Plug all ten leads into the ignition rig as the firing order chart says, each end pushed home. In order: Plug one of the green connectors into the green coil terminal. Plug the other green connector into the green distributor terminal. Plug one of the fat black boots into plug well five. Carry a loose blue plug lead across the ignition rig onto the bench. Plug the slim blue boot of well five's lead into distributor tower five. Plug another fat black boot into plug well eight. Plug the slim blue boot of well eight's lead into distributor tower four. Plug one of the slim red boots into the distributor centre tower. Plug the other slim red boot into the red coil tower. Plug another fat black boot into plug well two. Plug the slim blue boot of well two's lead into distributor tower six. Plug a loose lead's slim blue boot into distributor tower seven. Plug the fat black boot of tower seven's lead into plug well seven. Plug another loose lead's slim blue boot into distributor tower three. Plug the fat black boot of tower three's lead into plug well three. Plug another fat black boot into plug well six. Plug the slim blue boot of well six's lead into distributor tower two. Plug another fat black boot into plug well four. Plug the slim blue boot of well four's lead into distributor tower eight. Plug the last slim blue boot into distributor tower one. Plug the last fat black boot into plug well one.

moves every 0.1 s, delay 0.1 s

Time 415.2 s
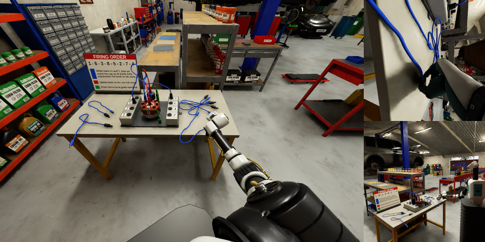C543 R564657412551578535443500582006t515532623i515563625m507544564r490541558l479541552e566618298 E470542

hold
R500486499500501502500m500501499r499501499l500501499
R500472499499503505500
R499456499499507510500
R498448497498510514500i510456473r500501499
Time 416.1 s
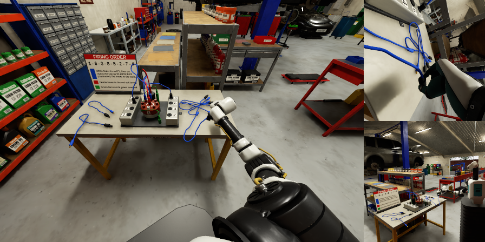C543 R562630411534591524461490592006t515532623i515563625m507545563r490542556l478542551e578606303 E470542

R497447496497511516500
R498445496497512516500
R498446496497512517500
R498446496497512517500
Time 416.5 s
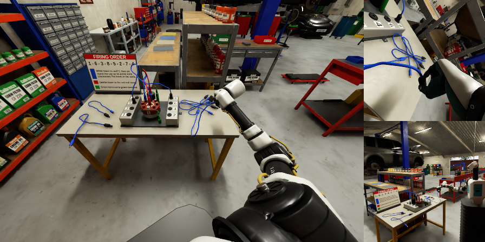C543 R561609409515597517480486597006t515532623i515563625m507545563r490542556l478542551e584595308 E470542

R498447495497512517500
R498446493498512516500
R498447492498511516500
R498447491498511517500
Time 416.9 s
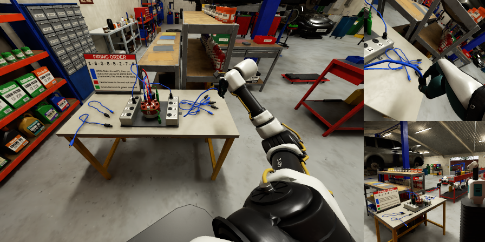C543 R559588407495599513499487599006t515532623i515563625m507545563r490542556l478542551e588584312 E470542

R498449491498511517500
R498450491498511517500
R499451490499511517500
R500452490499511517500
